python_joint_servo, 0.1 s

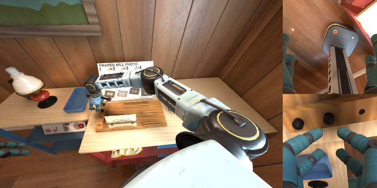R joints 83 14 -98 61 89 -64 -91, 599 -31 89, 16 18 -97, -75 66 0, 20, tips 18 -18 131, 19 18 131, -19 17 131, -19 -18 131. L joints 108 73 -93 122 -78 99 -22, 392 280 267, 0 0 -100, 32 -95 0, 112, tips 19 66 131, 19 -66 131, -19 -66 131, -19 66 131. Torso joints 754. Base. Head -36 46. Camera 119 -46 615, 55 -41 -73, -59 -81 0
right.servo_j([1.452, 0.236, -1.712, 1.061, 1.555, -1.124, -1.591])
right.gripper.move(0.020)
right.move_thumb(0.018, -0.018, 0.131)
right.move_index(0.019, 0.018, 0.131)
right.move_middle(-0.019, 0.017, 0.131)
right.move_ring(-0.019, -0.018, 0.131)
left.servo_j([1.882, 1.267, -1.622, 2.121, -1.363, 1.729, -0.379])
left.gripper.move(0.112)
left.move_thumb(0.019, 0.066, 0.131)
left.move_index(0.019, -0.066, 0.131)
left.move_middle(-0.019, -0.066, 0.131)
left.move_ring(-0.019, 0.066, 0.131)
torso.move(0.754)
base.move(0.000, 0.000, 0.000)
head.move(-0.633, 0.810)

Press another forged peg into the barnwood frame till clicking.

right.servo_j([1.453, 0.239, -1.712, 1.062, 1.556, -1.124, -1.593])
right.gripper.move(0.019)
right.move_thumb(0.018, -0.017, 0.131)
right.move_middle(-0.019, 0.018, 0.131)
right.move_ring(-0.019, -0.017, 0.130)
